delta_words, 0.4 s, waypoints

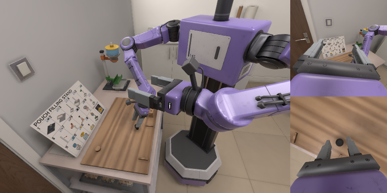R -94 633 561, -37 91 -18, -43 0 90, 50. L -16 222 329, -80 7 60, 60 14 79, 94. Base. Camera 710, -4 62 79, 100 6 0

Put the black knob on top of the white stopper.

R down 38 away 1 L right 0
